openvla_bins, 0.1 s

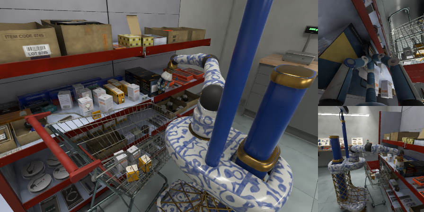R 16 -141 1323, -41 79 46, -15 43 -89, 1, tips 0 -6 146, 10 6 146, -6 3 146. Base. Camera 1413, 5 -86 -50

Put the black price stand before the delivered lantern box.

128 131 130 128 128 128 0 128 128 128 128 128 128 128 128 128 128 128 128
